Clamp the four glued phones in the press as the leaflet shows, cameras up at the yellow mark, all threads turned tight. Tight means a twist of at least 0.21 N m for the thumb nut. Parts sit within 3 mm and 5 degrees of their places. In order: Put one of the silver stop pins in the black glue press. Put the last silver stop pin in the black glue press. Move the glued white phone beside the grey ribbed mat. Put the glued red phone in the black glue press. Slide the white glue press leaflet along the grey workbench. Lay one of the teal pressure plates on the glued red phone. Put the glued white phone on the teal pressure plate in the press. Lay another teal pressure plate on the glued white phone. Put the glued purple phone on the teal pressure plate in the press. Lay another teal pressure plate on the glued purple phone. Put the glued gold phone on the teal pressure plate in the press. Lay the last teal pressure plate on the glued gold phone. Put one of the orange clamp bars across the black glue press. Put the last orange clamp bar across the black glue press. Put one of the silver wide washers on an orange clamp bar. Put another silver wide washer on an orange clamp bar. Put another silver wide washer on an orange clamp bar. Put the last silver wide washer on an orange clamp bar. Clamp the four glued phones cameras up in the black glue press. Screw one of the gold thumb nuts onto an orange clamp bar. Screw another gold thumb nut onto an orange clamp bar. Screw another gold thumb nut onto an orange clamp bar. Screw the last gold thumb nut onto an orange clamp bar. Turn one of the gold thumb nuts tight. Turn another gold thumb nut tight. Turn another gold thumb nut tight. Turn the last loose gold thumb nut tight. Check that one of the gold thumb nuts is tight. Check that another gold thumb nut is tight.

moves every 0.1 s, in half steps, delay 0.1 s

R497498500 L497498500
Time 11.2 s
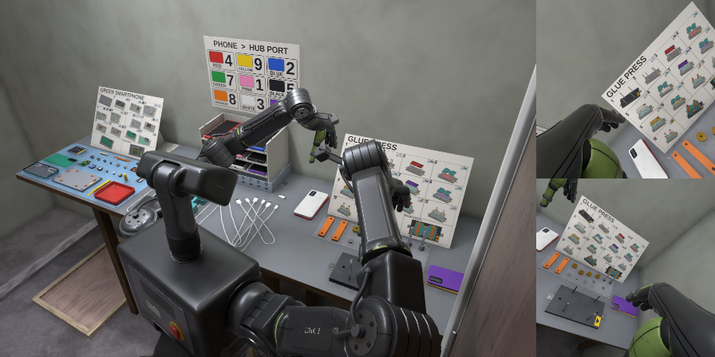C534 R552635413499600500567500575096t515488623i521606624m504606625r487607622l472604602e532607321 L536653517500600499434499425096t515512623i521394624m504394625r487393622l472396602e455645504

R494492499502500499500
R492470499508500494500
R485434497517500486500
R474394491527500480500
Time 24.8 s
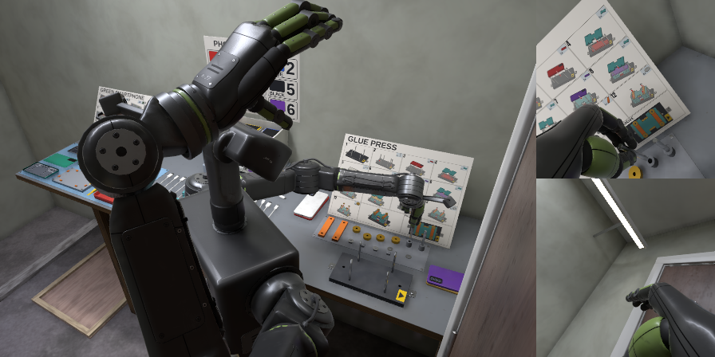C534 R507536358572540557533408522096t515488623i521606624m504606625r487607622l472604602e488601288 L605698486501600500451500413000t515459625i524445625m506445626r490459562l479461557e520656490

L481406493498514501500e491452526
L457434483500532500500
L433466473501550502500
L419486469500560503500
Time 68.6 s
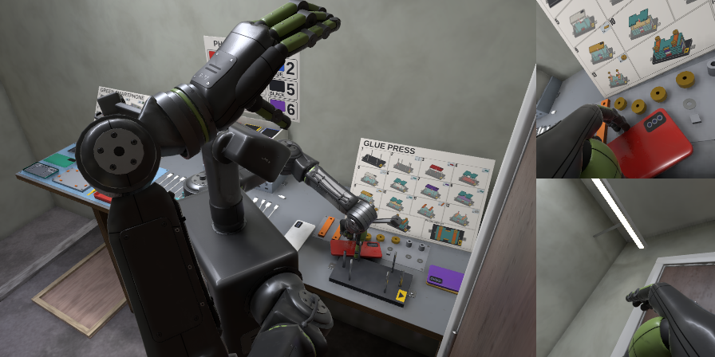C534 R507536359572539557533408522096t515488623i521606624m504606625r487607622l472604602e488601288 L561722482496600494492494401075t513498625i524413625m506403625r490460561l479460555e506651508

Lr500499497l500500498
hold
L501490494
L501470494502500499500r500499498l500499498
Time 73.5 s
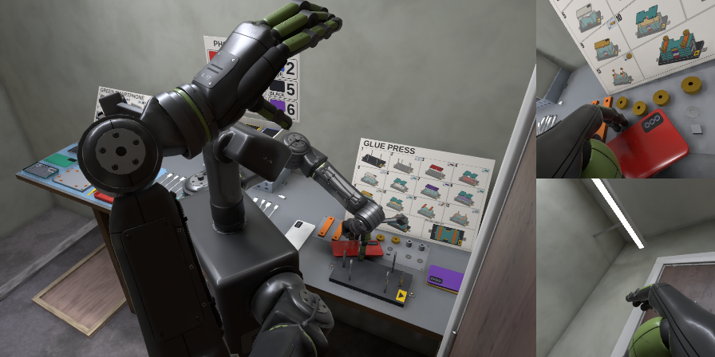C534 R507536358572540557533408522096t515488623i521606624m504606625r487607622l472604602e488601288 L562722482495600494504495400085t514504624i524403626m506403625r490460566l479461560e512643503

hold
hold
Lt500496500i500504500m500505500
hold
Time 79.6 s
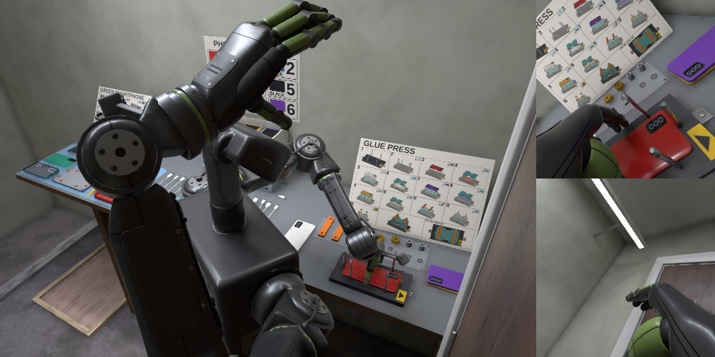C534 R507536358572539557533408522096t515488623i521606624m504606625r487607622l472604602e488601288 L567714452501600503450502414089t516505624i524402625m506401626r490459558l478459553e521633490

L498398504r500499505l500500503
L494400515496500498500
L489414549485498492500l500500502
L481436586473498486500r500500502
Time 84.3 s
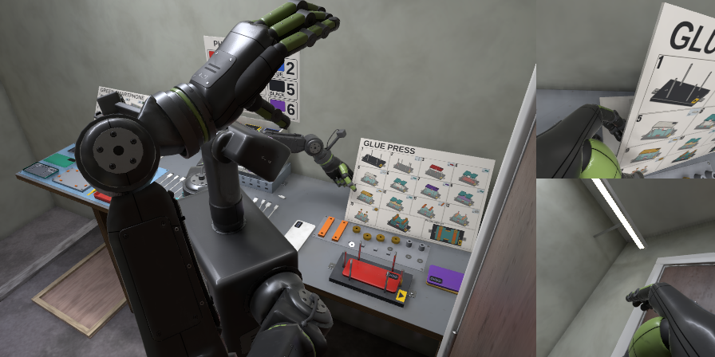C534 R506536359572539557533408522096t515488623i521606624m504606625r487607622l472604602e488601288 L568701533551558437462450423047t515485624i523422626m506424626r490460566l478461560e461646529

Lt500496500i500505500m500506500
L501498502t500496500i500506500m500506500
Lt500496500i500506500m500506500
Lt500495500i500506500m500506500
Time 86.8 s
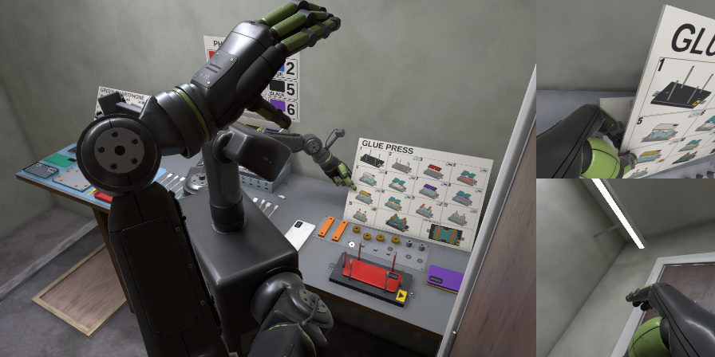C534 R507536359572540557533408522096t515488623i521606624m504606625r487607622l472604602e488601288 L566701535551558436461449423000t515463624i524449625m507449625r491460560l479461554e459646529

L475498521500504500500
L475498521r500499498l500499499
L476500518500502500500
L476500518500504500500
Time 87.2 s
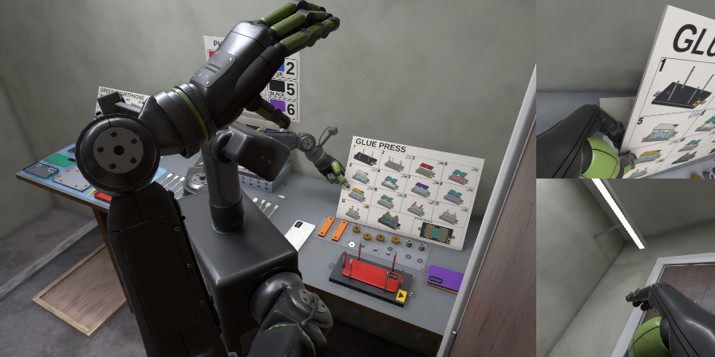C534 R507536359572539557533408522096t515488623i521606624m504606625r487607622l472604602e488601288 L561701539550557435459450424000t515463624i524449625m507449625r491460557l479460552e455647529

L476498518r499499499l500499499
L476498518
L482500515500502500500
L491500508t502489497r500498499l500499499
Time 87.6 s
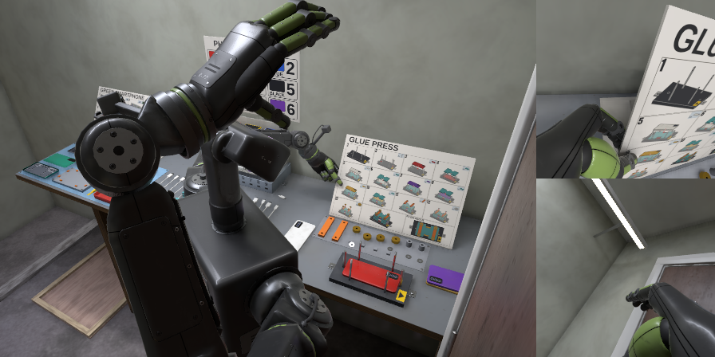C534 R506536359572539557533408522096t515488623i521606624m504606625r487607622l472604602e488601288 L556701543549557434458450425000t515463624i524449625m507449625r490459557l478459551e452648529

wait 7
L502500499t501493498i499504499m499503499
Lt500498500i500501500m500501500
Lt500502500i500498500m500498500
Lt500503500i500496500m500496500
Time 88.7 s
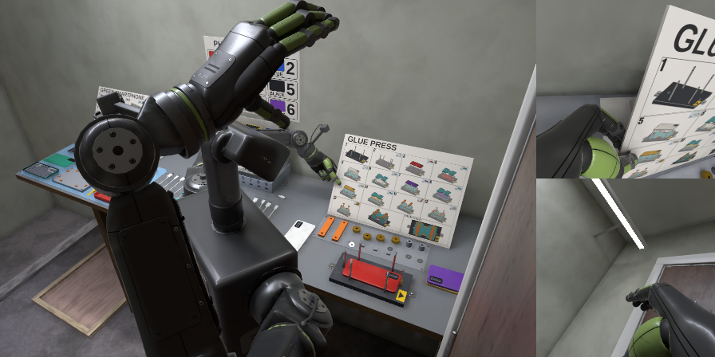C534 R506536359572539557533408522096t515488623i521606624m504606625r487607622l472604602e488601288 L555701544549557434458450425001t516464625i524448626m507448625r490457556l478458551e452648529

Lt500506500i501491500m500491500r500500501l500500501
Lt500519499i500483500m500480500r500500503l500501504
Lt499528500i501473500m500473500r500501504l501503504
Lt499524500i500477501m500479501r500502507l500501504
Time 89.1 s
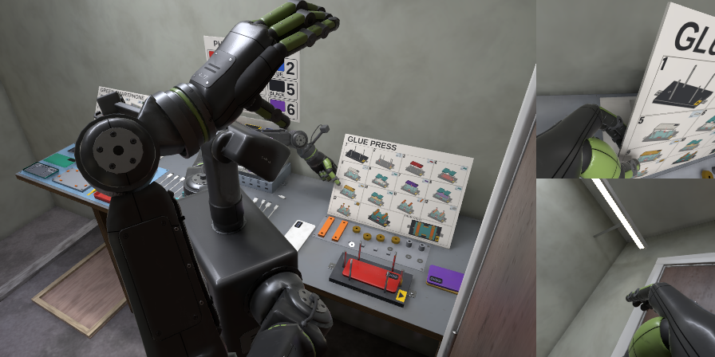C534 R506536359572539557533408522096t515488623i521606624m504606625r487607622l472604602e488601288 L555701543548557434458449425035t516480625i525431626m507429625r490458558l478460554e452648529

Li499481500m500482500r500501504
Lr500499503l500500502
Lr500500502
Ll501500502
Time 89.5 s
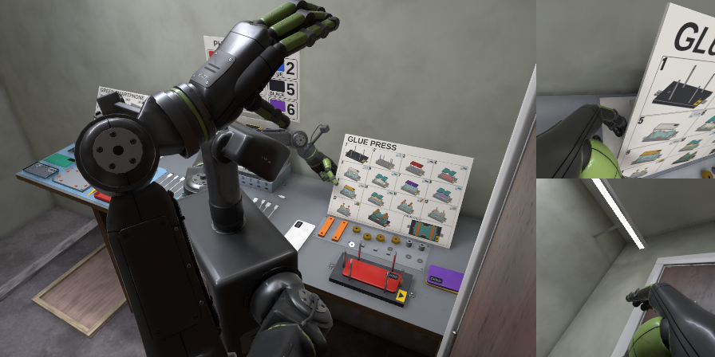C534 R506536359572539557533408522096t515488623i521606624m504606625r487607622l472604602e488601288 L555701543548557434458449425068t515495625i524412626m507411625r490459564l478460557e452648529

Li500499500
Lr500500502l500500502
L498494504r500501502
L487482519
L474470532e488488502
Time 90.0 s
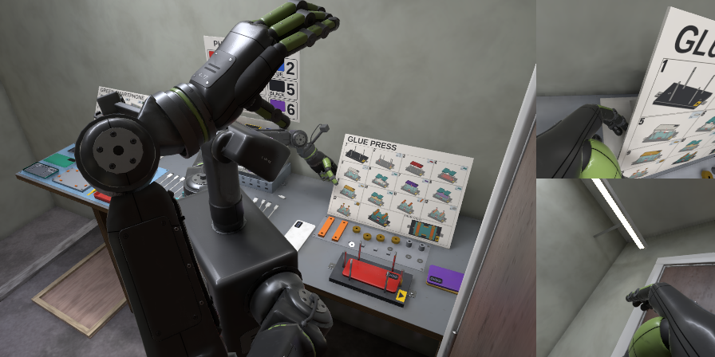C534 R506536359572539557533408522096t515488623i521606624m504606625r487607622l472604602e488601288 L554699545548557434458449425068t515495625i524412626m507411625r490460566l478460559e451648529

L464460538501504502500l501501501e486482502
L456456529508516504500
L449466488523538509500
L444478448537558510500
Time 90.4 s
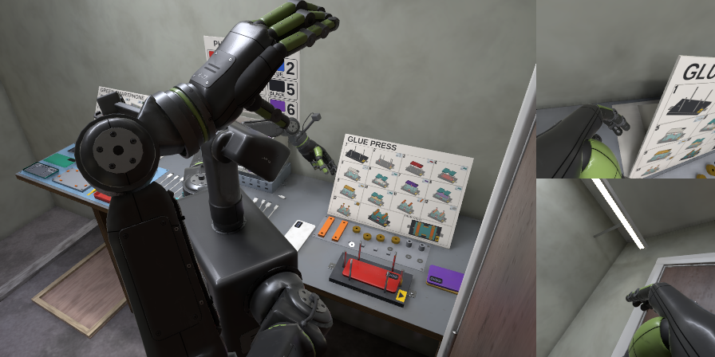C534 R506536359572539557533408522096t515488623i521606624m504606625r487607622l472604602e488601288 L544692549538564433449454427068t515495625i524412626m507411625r490460566l479461560e446644529

L438486429542566509500
L429492431542566507500
L411498447541564502500
L392504465537558500500
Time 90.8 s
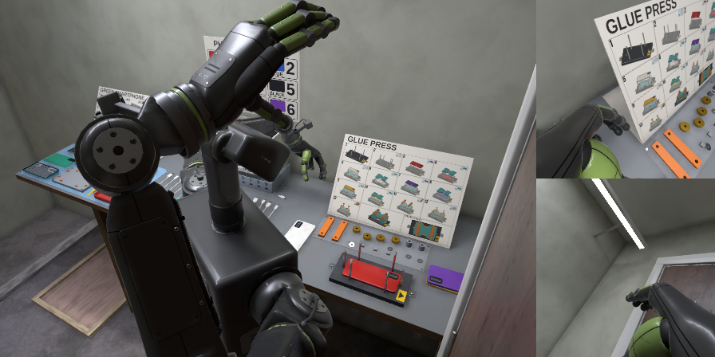C534 R506536359572539557533408522096t515488623i521606624m504606625r487607622l472604602e488601288 L527691537505585447420472447068t515495625i524412626m507411625r490460566l479461560e433643526

L383510488527550498500
L380514506520542496500
L379516518516538497500
L382516521515536496500
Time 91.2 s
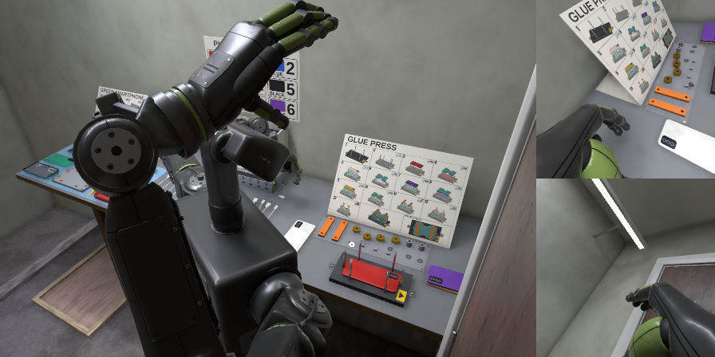C534 R506536359572539557533408522096t515488623i521606624m504606625r487607622l472604602e488601288 L500694537492593464406481472068t515495625i524412626m507411625r490460566l479461560e413643518

Re500500500 L383514522515534496500e432508453
L380516522515534496500
L382516521513534494500
L380516522513534494500
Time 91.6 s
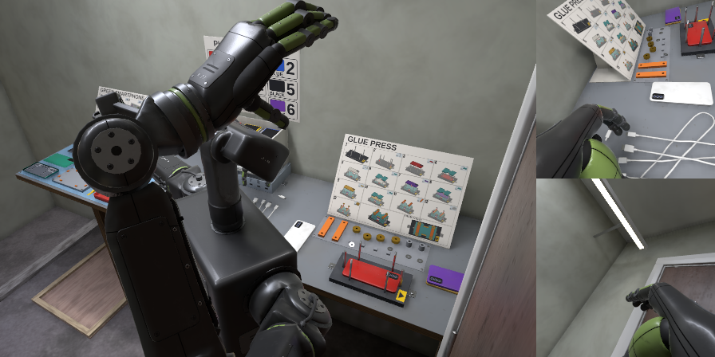C534 R506536359572539557533408522096t515488623i521606624m504606625r487607622l472604602e488601288 L474698543489597477401488495068t515495625i524412626m507411625r490460566l479461560e399644508

L380514522512534493500
L381514524514534491500e464516457
L381516524512534490500
L380516522512534490500
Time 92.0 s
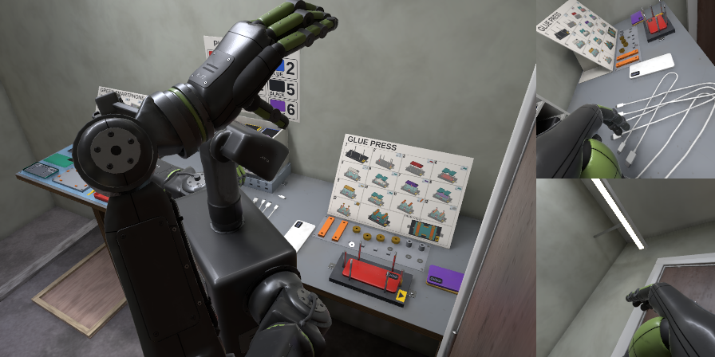C534 R506536359572539557533408522096t515488623i521606624m504606625r487607622l472604602e488601288 L447701548492599489402495519068t515495625i524412626m507411625r490460566l479461560e391647499

L379516523511532491500
L381516524511532491500
L392518520508530491500
L410520518506524492500
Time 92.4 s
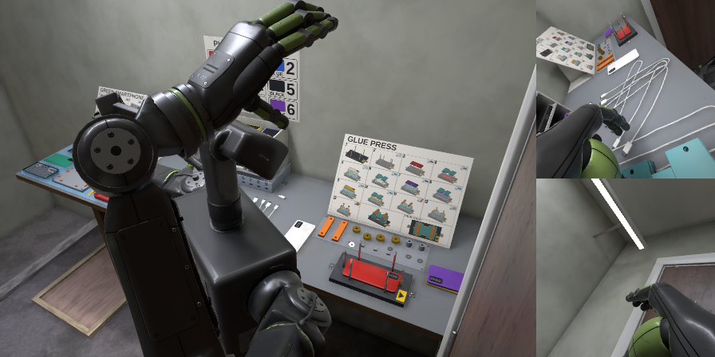C534 R506536359572539557533408522096t515488623i521606624m504606625r487607622l472604602e488601288 L421705553499600497409501540068t515495625i524412626m507411625r490460566l479461560e389649497

L448528512505516496500
L478530505503508500500
L496516501
L501502502
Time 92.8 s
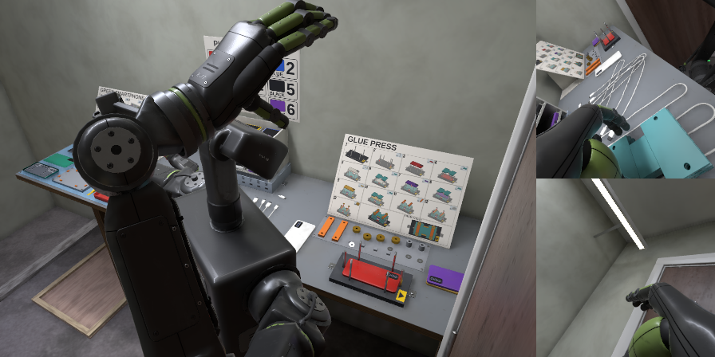C534 R506536359572539557533408522096t515488623i521606624m504606625r487607622l472604602e488601288 L413711555502600499412502547068t515495625i524412626m507411625r490460566l479461560e391650499

hold
hold
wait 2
L504496499
L506496501
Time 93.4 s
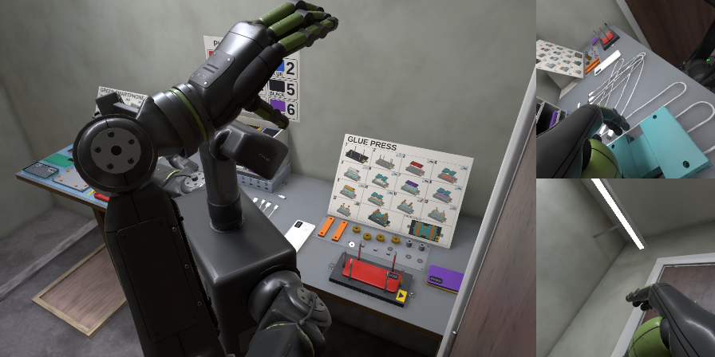C534 R506536359572539557533408522096t515488623i521606624m504606625r487607622l472604602e488601288 L414711555501600499412502547068t515495625i524412626m507411625r490460566l479461560e391650499

hold
hold
hold
L501506492
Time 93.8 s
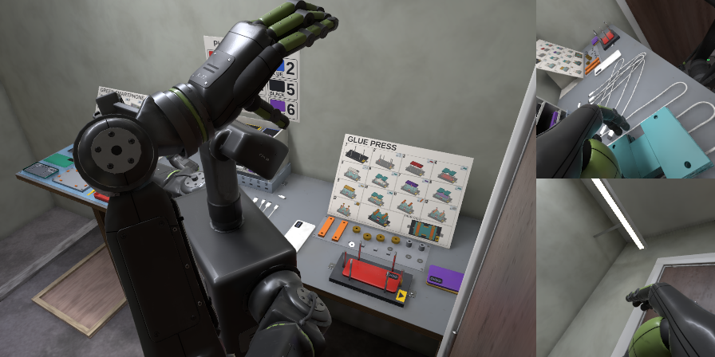C534 R506536359572539557533408522096t515488623i521606624m504606625r487607622l472604602e488601288 L414711555501600499412502547068t515495625i524412626m507411625r490460566l479461560e391650499

L498516486500498500500
L498526488
L501530494
L503528497
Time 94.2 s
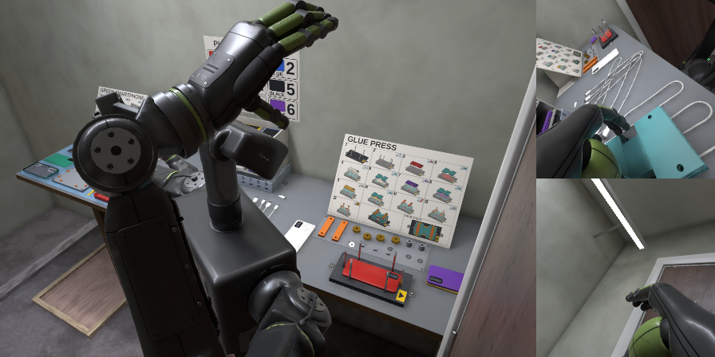C534 R506536359572539557533408522096t515488623i521606624m504606625r487607622l472604602e488601288 L413716553501600499411502546068t515495625i524412626m507411625r490460566l479461560e391652498

L503522500
L503510500
hold
hold
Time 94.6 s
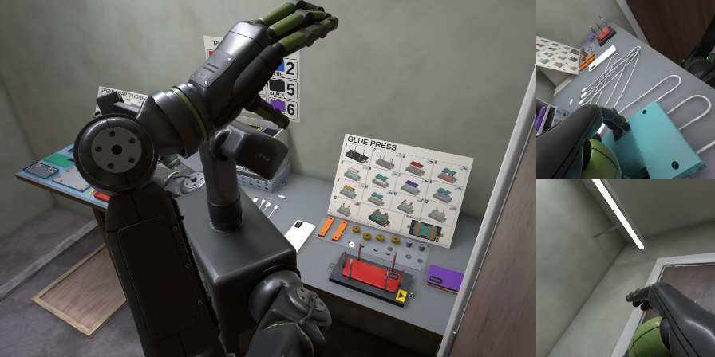C534 R506536359572539557533408522096t515488623i521606624m504606625r487607622l472604602e488601288 L413719553501600499411502546068t515495625i524412626m507411625r490460566l479461560e391653498

hold
hold
Lt500496500i500504500m499505500
hold
Lm500505500
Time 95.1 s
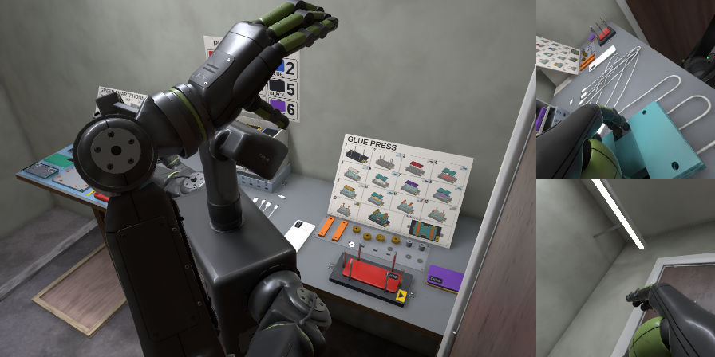C534 R506536359572539557533408522096t515488623i521606624m504606625r487607622l472604602e488601288 L413719553501600499411502546064t515493625i524414626m506414625r490460566l479461560e391652498

Lt500497500i500504500m500505500
Lt500497500i500504500m500505500
Lt500496500i500504500m500505500
Li500504500m501500500
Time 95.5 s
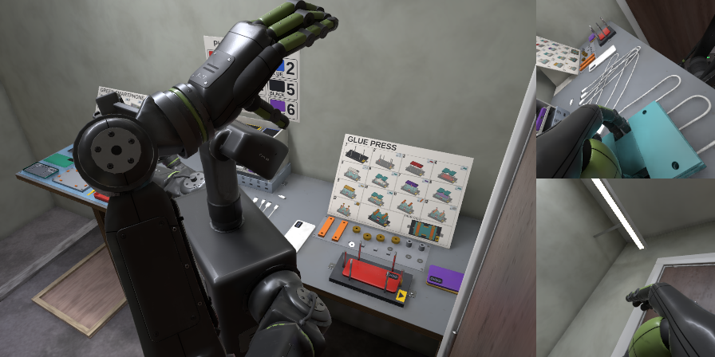C534 R506536359572539557533408522096t515488623i521606624m504606625r487607622l472604602e488601288 L413719553501600499411502546055t515489625i524418626m506419625r490460566l479461560e391652498

Lt500501500i500505500m500499500
Lt500501500i500500499m500501500
Lt500495500i500501500m500503500r500500499l500499499
Lt501492499i500501499m500504499r500500497l500500497
Li500503500
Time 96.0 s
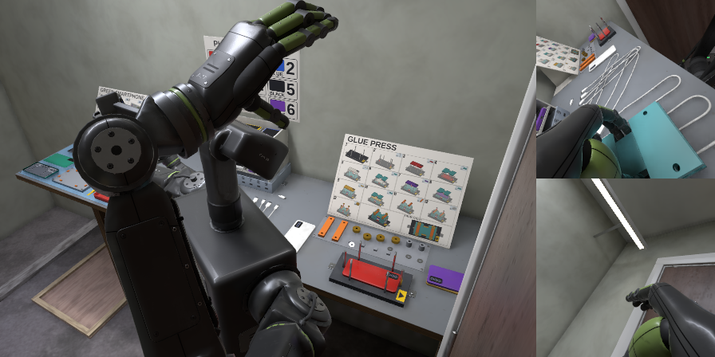C534 R506536359572539557533408522096t515488623i521606624m504606625r487607622l472604602e488601288 L413719553501600499411502546053t515488625i524420625m507420625r490460565l479461559e391652498

Li500504499m500505499r500500497l501500497
Lt500494500i500504500r500500497l501499497
Lr500500497
L504494499r500500497l500499498
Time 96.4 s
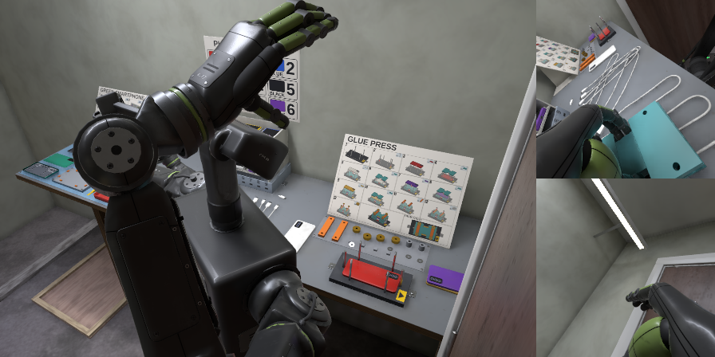C534 R506536359572539557533408522096t515488623i521606624m504606625r487607622l472604602e488601288 L413719553501600499411502546052t515489624i524421625m507421625r490460561l479460555e391653498

L507474496500502500500
L517454489500504500500
L548452467500512500500m500503500r499499499l500499499
L580460446500522500500
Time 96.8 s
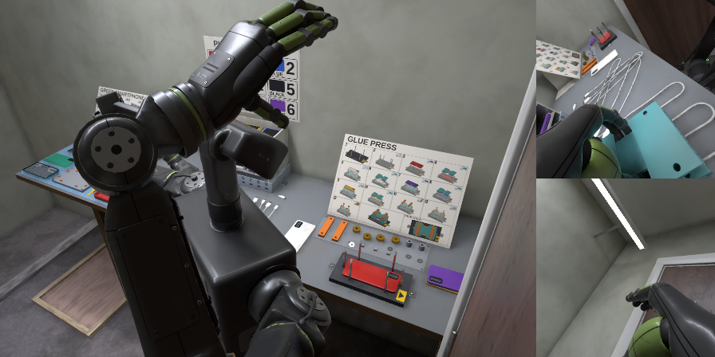C534 R506536359572539557533408522096t515488623i521606624m504606625r487607622l472604602e488601288 L418713550501600499413502550052t515489625i524421625m507421625r490460560l479460554e389650496

L600470432500530500500
L607480429500532500500r500499499
L612484428500532500500
L613484426499532498500
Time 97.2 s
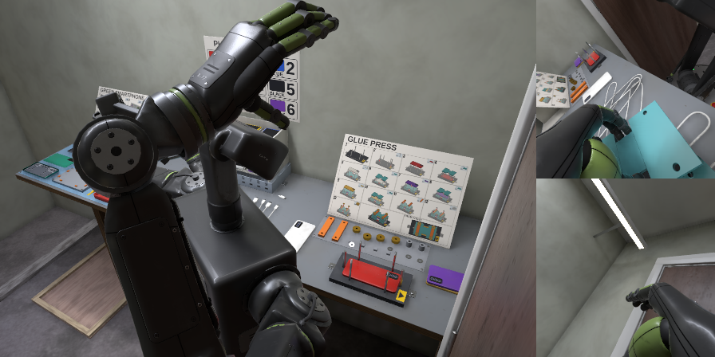C534 R506536359572539557533408522096t515488623i521606624m504606625r487607622l472604602e488601288 L440708535500600500427500569052t515489625i524421625m507421626r490459559l478459553e387649494

L613482423499532498500
L612482425500532500500e529500538
L613482426500534500500e542502551
L613482426499534498500
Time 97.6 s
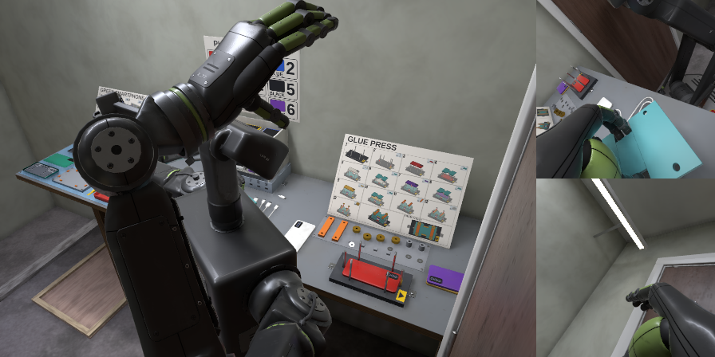C534 R506536359572539557533408522096t515488623i521606624m504606625r487607622l472604602e488601288 L463704519500600500446500584052t515489625i524421625m507421626r490459559l478459553e394648502

L613482426499532498500
L612484425499532498500
L612484425499532498500
L612484425500532500500
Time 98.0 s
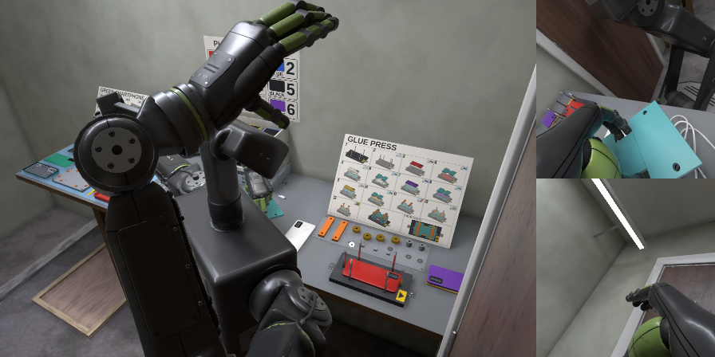C534 R506536359572539557533408522096t515488623i521606624m504606625r487607622l472604602e488601288 L487701503500600499468501595052t515489625i524421625m507421626r490459559l478459553e411644517

L613482426500532500500
L613482426499532498500
L613484426499532498500
L612484425500532500500e657474520
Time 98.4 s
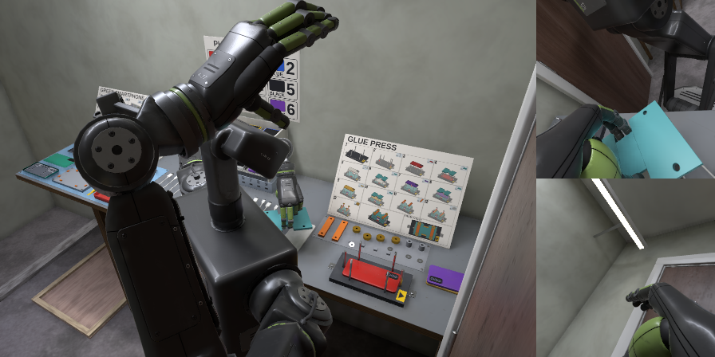C534 R506536359572539557533408522096t515488623i521606624m504606625r487607622l472604602e488601288 L510698487499600499492501600052t515489625i524421625m507421626r490459559l478459553e442639528

L613484426502532499500e659472503
L612482428502532499500e655480485
L610482426499532498500e653490468
L610484426499532498500e648490452
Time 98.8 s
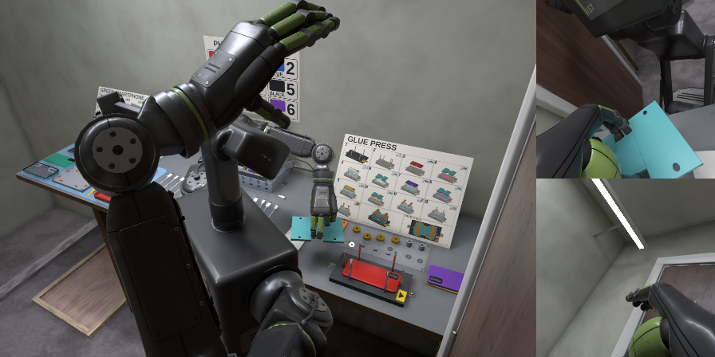C534 R507536359572539557533408522096t515488623i521606624m504606625r487607622l472604602e488601288 L534695471499600500516500599052t515489625i524421625m507421626r490459559l478459553e476635525

L609484427500532497500e640494437
L607484429502532499500e632500424
L600486432502530499500e617502415
L591490437500526497500e603504411
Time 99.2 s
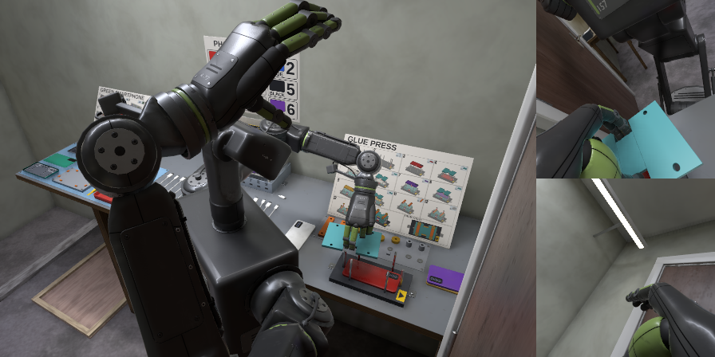C534 R507536359572540557533408522096t515488623i521606624m504606625r487607622l472604602e488601288 L557692456499600500539500592052t515489625i524421625m507421626r490459559l478459553e505634509

L562504456500518497500
L535518476500510500500
L512516495500504500500
L501504502500502497500
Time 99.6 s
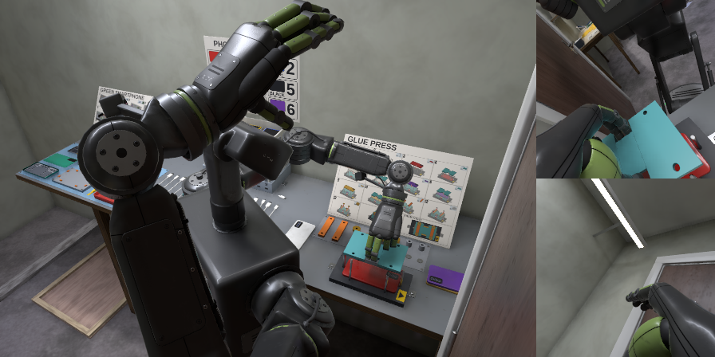C534 R507536358572539557533408522096t515488623i521606624m504606625r487607622l472604602e488601288 L567694449499600500548501588052t515489625i524421625m507421626r490459559l478459553e516637498

hold
hold
hold
hold
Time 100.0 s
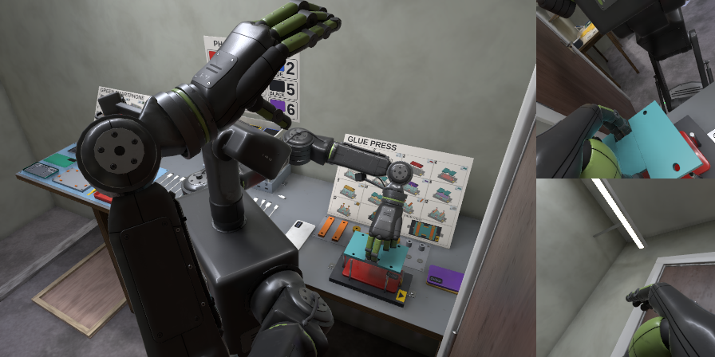C534 R507536358572539557533408522096t515488623i521606624m504606625r487607622l472604602e488601288 L567694449500600500548500588052t515489625i524421625m507421626r490459559l478459553e515637498

L497498503
L494498502
L494498502
hold
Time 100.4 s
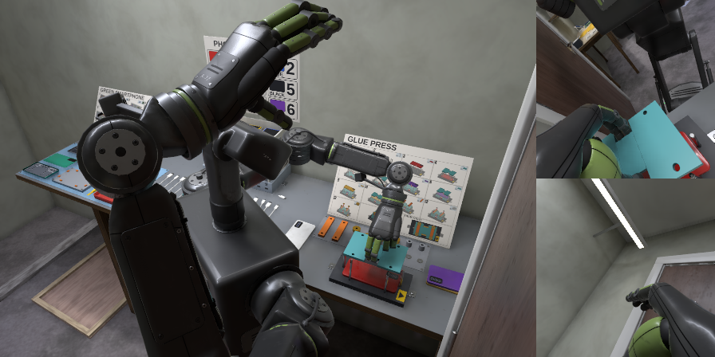C534 R507536358572539557533408522096t515488623i521606624m504606625r487607622l472604602e488601288 L566695449500600500548500588052t515489625i524421625m507421626r490459559l478459553e515637499

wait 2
L500500503
L499504506
L498508507497500500500
L498508507
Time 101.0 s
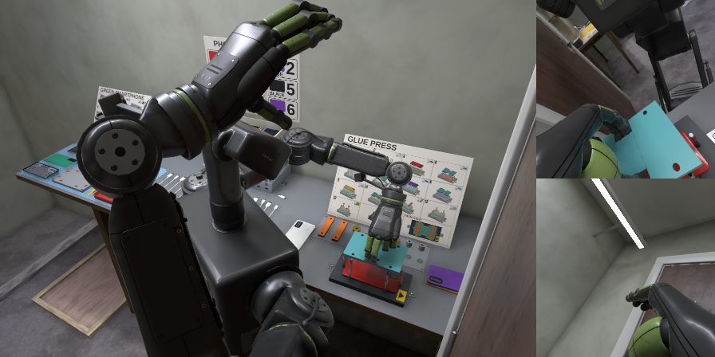C534 R507536358572539557533408522096t515488623i521606624m504606625r487607622l472604602e488601288 L566695450500600500548500588052t515489625i524421625m507421626r490459559l478459553e515638499

L498508507
L498508507499500498500
L498508507
L498508507497500500500
